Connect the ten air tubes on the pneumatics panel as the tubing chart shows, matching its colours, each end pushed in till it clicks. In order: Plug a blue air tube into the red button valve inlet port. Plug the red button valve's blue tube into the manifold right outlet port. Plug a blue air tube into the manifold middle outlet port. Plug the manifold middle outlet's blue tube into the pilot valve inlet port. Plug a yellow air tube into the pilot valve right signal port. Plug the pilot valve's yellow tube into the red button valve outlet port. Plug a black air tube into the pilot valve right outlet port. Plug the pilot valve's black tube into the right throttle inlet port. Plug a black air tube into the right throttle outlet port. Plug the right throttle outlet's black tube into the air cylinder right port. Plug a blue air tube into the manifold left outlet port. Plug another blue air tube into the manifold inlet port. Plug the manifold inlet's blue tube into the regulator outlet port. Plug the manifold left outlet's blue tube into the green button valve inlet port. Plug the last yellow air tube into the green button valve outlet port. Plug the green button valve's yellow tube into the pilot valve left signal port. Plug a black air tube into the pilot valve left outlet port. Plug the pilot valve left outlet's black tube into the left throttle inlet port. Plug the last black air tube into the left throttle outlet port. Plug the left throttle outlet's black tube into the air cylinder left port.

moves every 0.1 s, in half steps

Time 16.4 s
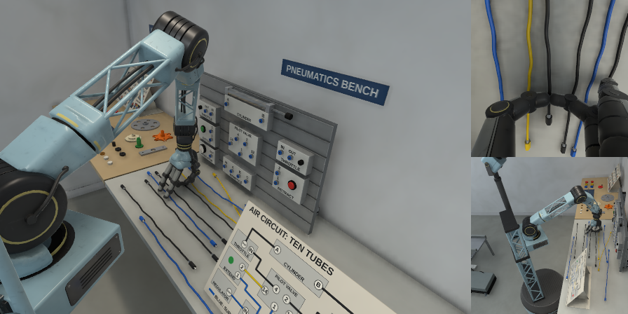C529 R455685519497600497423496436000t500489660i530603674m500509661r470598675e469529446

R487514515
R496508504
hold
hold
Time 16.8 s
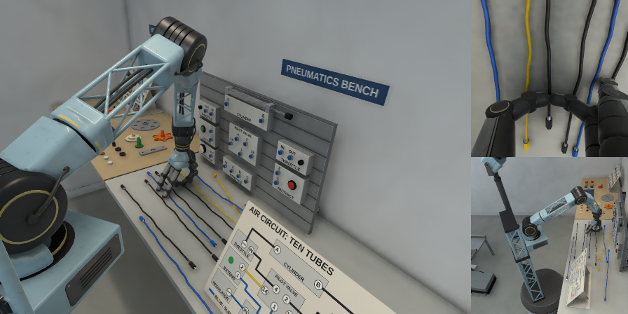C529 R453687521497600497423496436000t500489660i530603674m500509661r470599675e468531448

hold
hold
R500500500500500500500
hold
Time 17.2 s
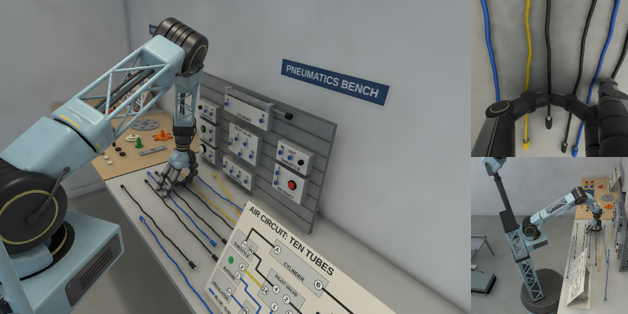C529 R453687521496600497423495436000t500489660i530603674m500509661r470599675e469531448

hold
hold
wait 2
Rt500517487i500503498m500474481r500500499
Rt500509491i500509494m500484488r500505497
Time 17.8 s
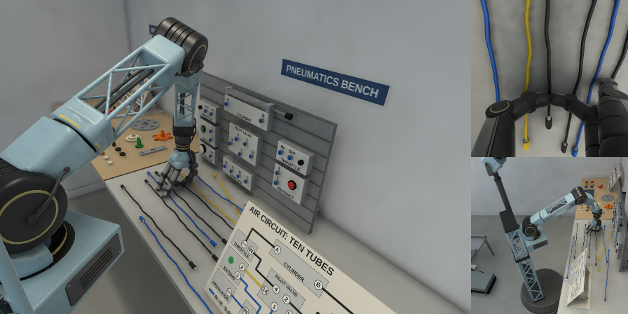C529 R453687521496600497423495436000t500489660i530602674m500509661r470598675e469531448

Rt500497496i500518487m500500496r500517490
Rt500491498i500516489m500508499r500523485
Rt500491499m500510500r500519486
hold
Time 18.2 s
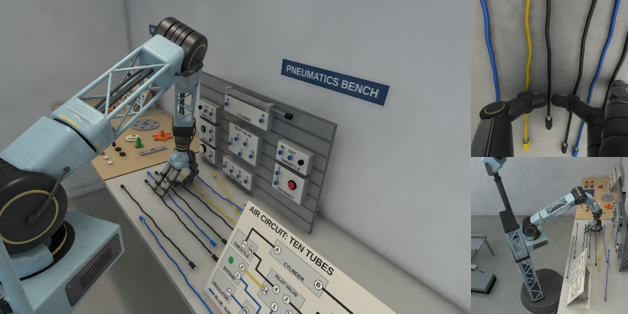C529 R453687521496600497423495436005t500484657i530616665m500513659r470617663e468531448

Rt500497500i500506494m500503500
Ri500507494r500502498
hold
Rt500500501
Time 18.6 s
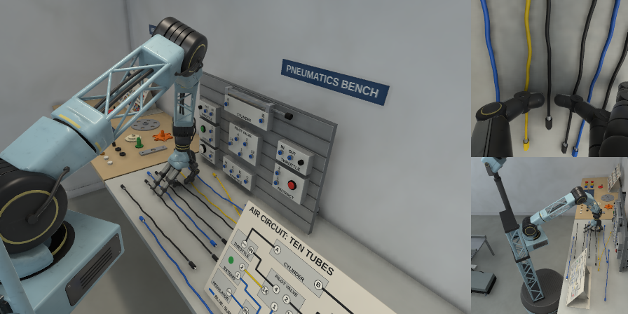C529 R453687521497600497423496436015t500480657i530625657m500518660r470625657e468531448

hold
hold
R502476489501506499500
R509456473501512499500
R539450446501528499500
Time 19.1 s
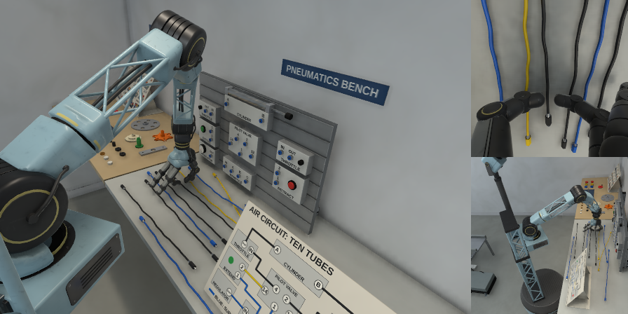C529 R454682519497600498421497439015t500480658i530625657m500518660r470625657e468526445

R571464422500544500500
R591480409500552500500
R595492408499554501500
R593498409499554501500
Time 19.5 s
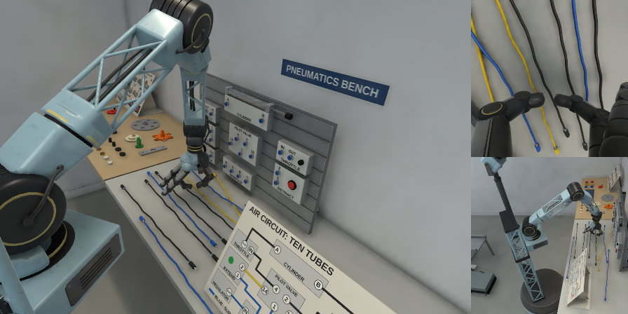C529 R471677500497600500404497472015t500480658i530625657m500518660r470625657e474514434

R596500409500554500500
R596500409500556500500
R595498411500556500500
R595498411499558501500
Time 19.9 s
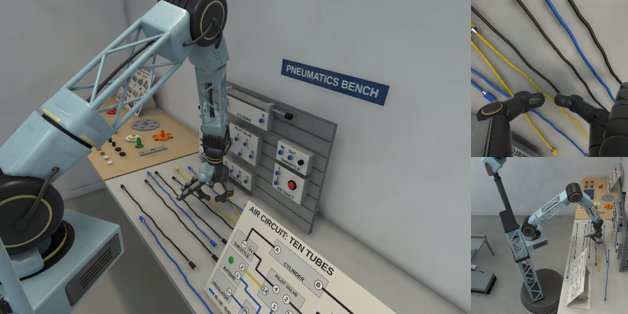C529 R492677481497600502401497514015t500480658i530625657m500518660r470625657e482508423

R595496408499558501500
R593494409500560500500
R592494408500562500500
R592492408500564500500
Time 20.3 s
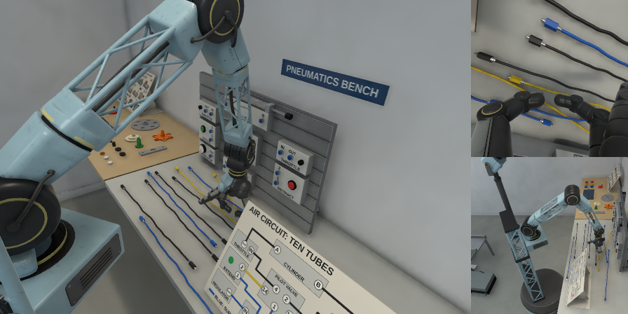C529 R513676461497600504418496557015t500480658i530625657m500518660r470625657e490505411

R593490406499564499500
R592490408499564499500
R591490409500564500500
R593490406500564500500e525496455
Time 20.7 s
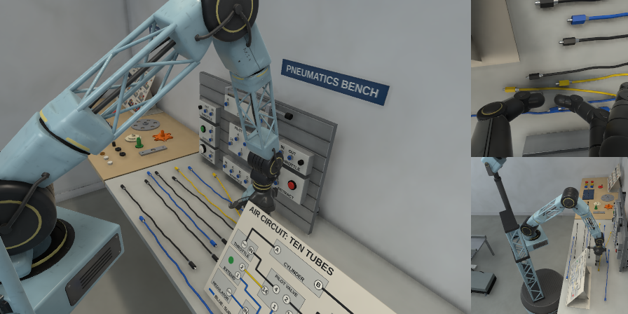C529 R533674440499600504455496589015t500480658i530625657m500518660r470625657e496503399

R593488406500564500500
R592488411500562500500
R593490409500560500500
R593492409500560500500
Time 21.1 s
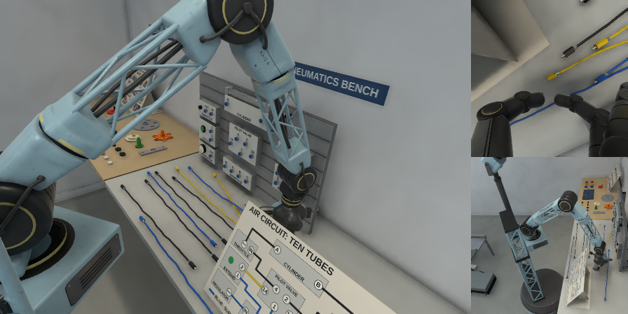C529 R551672423500600505496495600015t500480658i530625657m500518660r470625657e502503389

R594492412500558500500
R595492411499556499500
R595492411497556500500
R595492413500556500500
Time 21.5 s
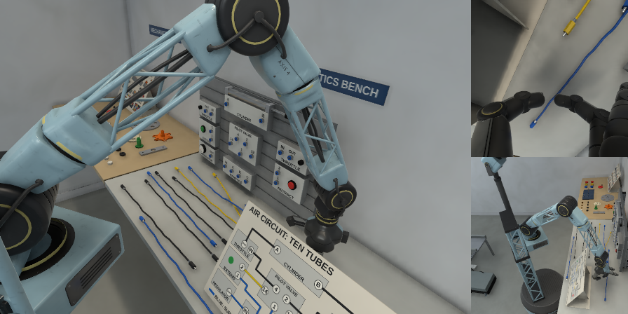C529 R574670401502600504545496589015t500480658i530625657m500518660r470625657e508507382

R595492413500554500500
R595492411499554499500
R591492415499552499500
R565494437500540497500
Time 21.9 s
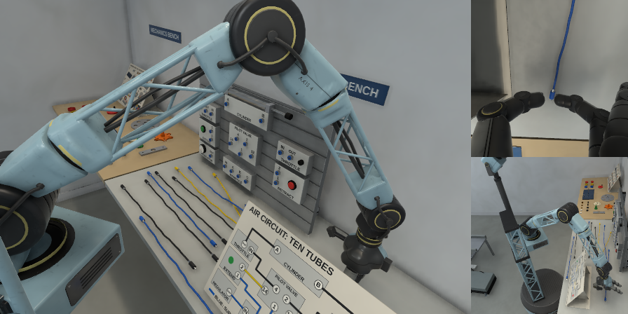C529 R593668384503600503574496567015t500480658i530625657m500518660r470625657e515514376

R539496463500524497500
R519496485499510499500
R508498494500504500500
hold
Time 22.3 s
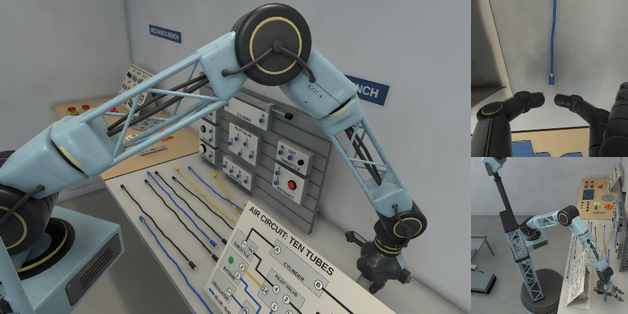C529 R601667377503600502584496554015t500480658i530625657m500518660r470625657e517517374

R499500499
hold
hold
hold
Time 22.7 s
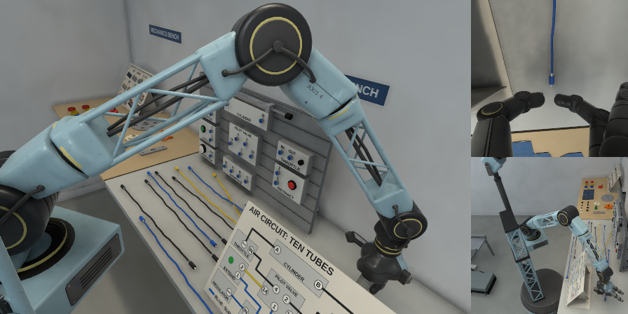C529 R601667376503600503584496554015t500480658i530625657m500518660r470625657e517517374

R497516506
R495534514500498500500
R493550523
R493554529499496499500
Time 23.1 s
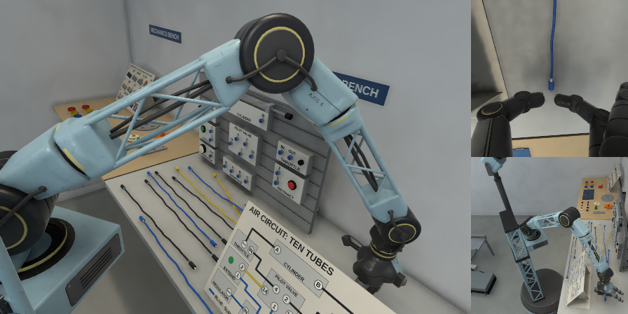C529 R600672378503600503584496555015t500480658i530625657m500518660r470625657e519521376

R490554532e511538532
R490552529499496499500
R492546517
R498536509500500500500
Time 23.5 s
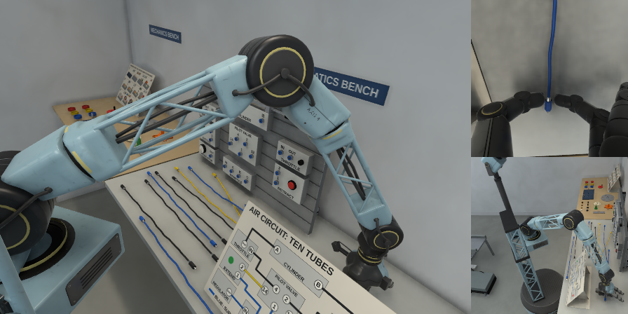C529 R598684384503600502582496557015t500480658i530625657m500518660r470625657e521528381

R499524504
R500514503
hold
hold
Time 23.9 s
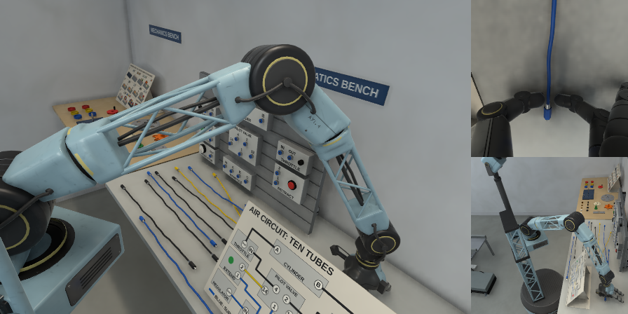C529 R598689385503600502582496556015t500480658i530625657m500518660r470625657e522531382

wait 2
R500500497
R500498497t500502500m500499500
Rt500505500m500495500
hold
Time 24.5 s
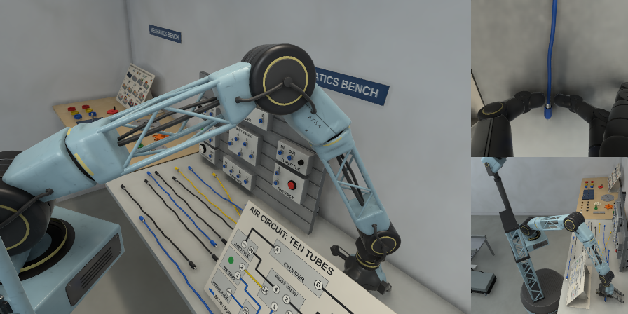C529 R598689385503600502582496556012t500482658i530625657m500517660r470625657e522531381

Rt500504500m500495500
Rt500504500m500495500
Rm500495500
Rt500504500m500495500
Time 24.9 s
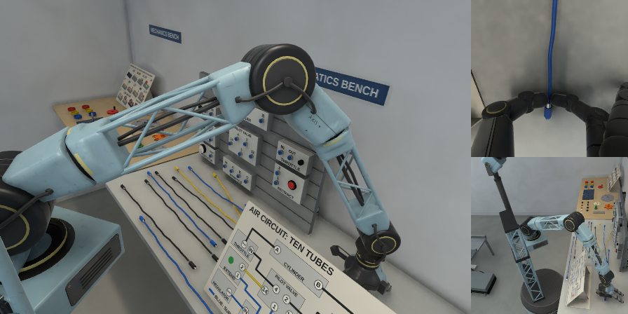C529 R598689385503600502582496556003t500486658i530625657m500511660r470625657e522531381

Rt500504500m500495500
Rt500505499m500494499
Rt500504497i500499501m500493496r500499501
Rt500511493i500496503m500483489r500494505
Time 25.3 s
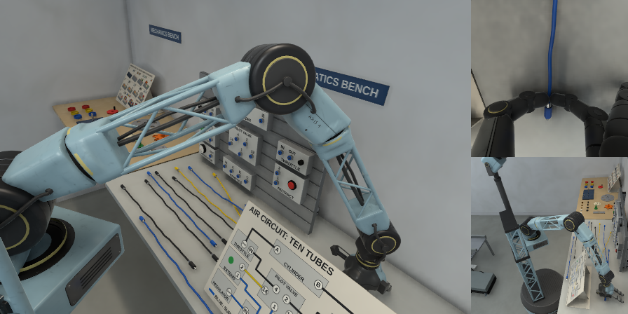C529 R598688385503600502582496556000t500487659i530625657m500510661r470625657e522531381

Rt500516489i500492506m500475482r500493506
R500498500t500517488i500493506m500474481r500492506
R500490500i500492506r500492506
R500482500i500492506m500475482r500492506
